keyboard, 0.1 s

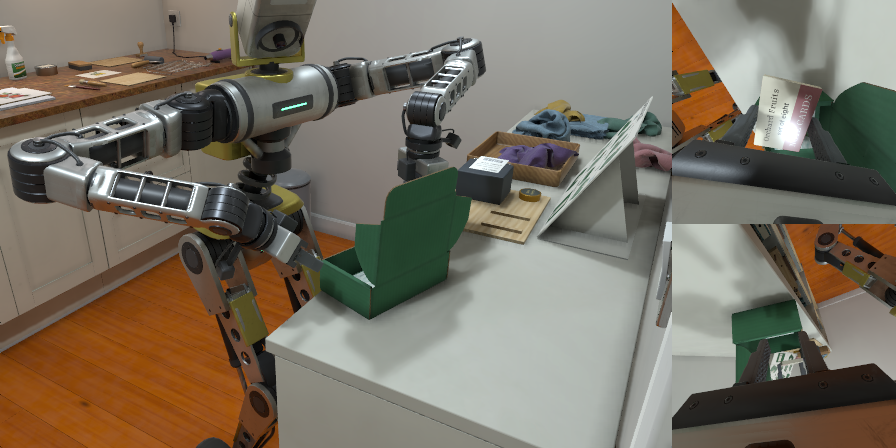R -49 495 894, 55 67 50, -67 0 74, 41. L 170 475 1061, 0 100 0, 41 0 -91, 69. Base. Camera 597, 0 43 90, 100 -1 0

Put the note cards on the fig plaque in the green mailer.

L> a17 f6 s17 q5 x5
